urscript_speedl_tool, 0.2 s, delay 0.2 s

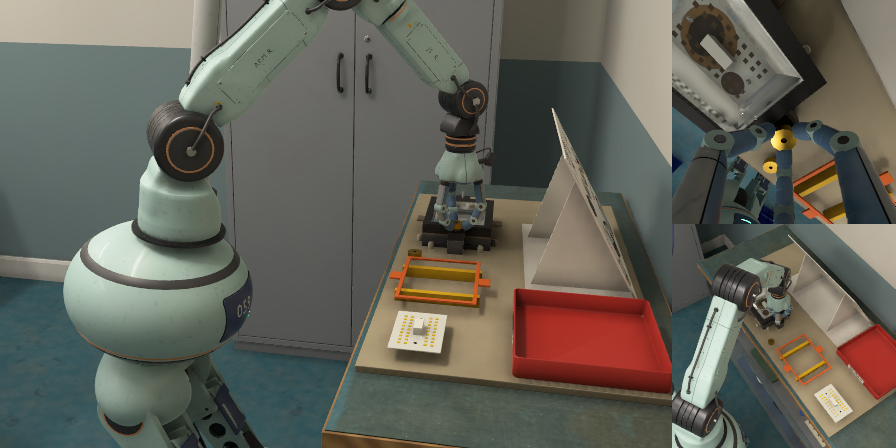R 245 540 1536, 1 100 0, 15 0 -99, 21, tips 0 -19 146, 16 9 146, -15 9 146. Base. Camera 617, 0 33 94, 100 -1 0

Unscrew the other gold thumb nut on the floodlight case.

speedl(in_tool([-0.001, -0.001, 0.005, 0.01, -0.02, -2.04]), a=5)
rq_move(244)
set_thumb([0.000, 0.000, 0.000])
set_index([0.000, 0.000, 0.000])
set_middle([0.000, 0.000, 0.000])
set_base([0.000, 0.000, 0.00])
